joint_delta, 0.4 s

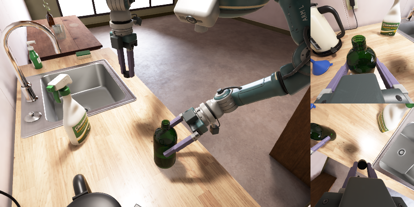R joints 81 -2 -89 53 -98 86 -154, 400 5 1146, 0 0 -100, 50 -87 0, 28. L joints 18 56 -76 95 -47 -35 114, 372 241 1005, 83 -13 -55, -16 -99 0, 73. Torso joints 811. Camera 549 582 1471, -31 -71 -63, -91 41 -2

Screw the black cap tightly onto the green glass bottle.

R500499500498500500499472 L509519498531525497477490
